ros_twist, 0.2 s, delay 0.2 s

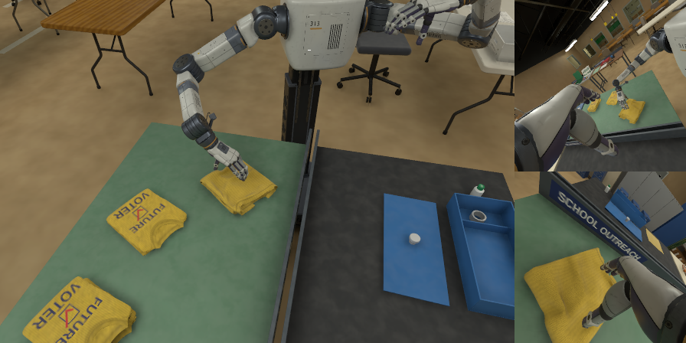R 450 -403 886, 0 1 -100, 41 91 1, 96, tips 15 -12 123, 21 104 125, 4 106 125, -13 106 121, -28 103 103. L 450 121 1365, -1 -39 -92, 3 92 -39, 96, tips 15 12 123, 21 -104 125, 4 -107 126, -12 -107 122, -28 -105 102. Camera 1330 -413 1769, -70 9 -71, 13 99 0

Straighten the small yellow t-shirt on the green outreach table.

right_twist: {linear: {x: 0.007, y: 0.028, z: -0.028}, angular: {x: -0.02, y: 0.00, z: 0.27}}
right_gripper: {position: 0.096}
right_thumb: {thumb_x: 0.000, thumb_y: 0.000, thumb_z: 0.000}
right_index: {index_x: 0.000, index_y: 0.000, index_z: 0.000}
right_middle: {middle_x: 0.000, middle_y: 0.000, middle_z: 0.000}
right_ring: {ring_x: 0.000, ring_y: 0.000, ring_z: 0.000}
right_little: {little_x: 0.000, little_y: 0.000, little_z: 0.000}
left_twist: {linear: {x: 0.000, y: 0.000, z: 0.000}, angular: {x: 0.00, y: 0.00, z: 0.00}}
left_gripper: {position: 0.096}
left_thumb: {thumb_x: 0.000, thumb_y: 0.000, thumb_z: 0.000}
left_index: {index_x: 0.000, index_y: 0.000, index_z: 0.000}
left_middle: {middle_x: 0.000, middle_y: 0.000, middle_z: 0.000}
left_ring: {ring_x: 0.000, ring_y: 0.000, ring_z: 0.000}
left_little: {little_x: 0.000, little_y: 0.000, little_z: 0.000}
